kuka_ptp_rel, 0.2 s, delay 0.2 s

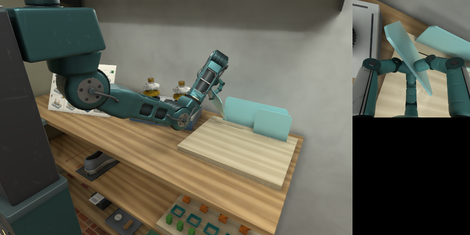R joints 17 53 84 49 -106 97, 686 -78 990, 52 -2 -85, -11 -99 -4, 1, tips 0 -6 135, 12 7 136, -6 3 135. Torso joints 557. Base. Camera -215 -488 1366, 73 51 -45, 57 -82 0

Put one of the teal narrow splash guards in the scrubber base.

PTP_REL {A1 -2.84, A2 3.70, A3 -4.69, A4 -3.08, A5 2.53, A6 8.38}
GRIP(0.0)
